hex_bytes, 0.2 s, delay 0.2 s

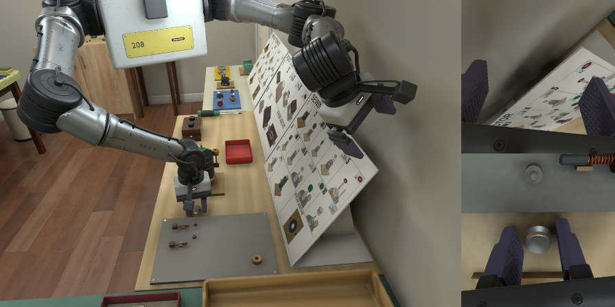R -131 598 676, 0 100 0, -98 0 -21, 36. L 242 284 517, 60 79 13, -65 57 -50, 94. Base. Camera 1415, -3 53 85, 100 5 0

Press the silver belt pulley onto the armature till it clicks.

8008018008197F57FFFFE800800800800800800000800800800
